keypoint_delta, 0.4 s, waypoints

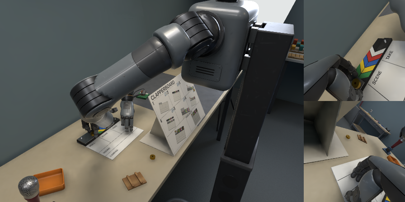R -87 691 956, 0 100 0, 1 0 -100, 34, tips 17 21 124, 26 71 124, 6 72 124, -13 40 66. L -256 671 870, 1 100 -2, 59 -2 -81, 34, tips 17 -22 123, 26 -72 125, 6 -72 125, -13 -40 66. Base. Camera 711, 2 49 87, 100 -4 0

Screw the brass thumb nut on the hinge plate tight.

R501505503501501502501500493t500499500i500500500m500500500r500500500 L496500501517502540482500461t500500500i500500500m500500500r500500500 B500500500
